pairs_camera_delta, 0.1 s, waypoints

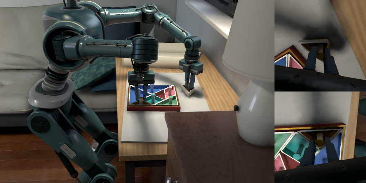R 16 27 1462, 0 91 41, -99 7 -15, 23. L 254 -32 1607, -1 91 41, 70 30 -64, 17. Base. Camera 695, 1 -91 -42

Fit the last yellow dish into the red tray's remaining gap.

R: position x=+0 y=-7 z=-4 rotation rx=+0.0 ry=-0.5 rz=-0.5 grip=+19 | L: position x=-15 y=-47 z=-31 rotation rx=-0.2 ry=+18.4 rz=+8.2 grip=-16 | base forward=+0 left=+0 turn_left=+0.0
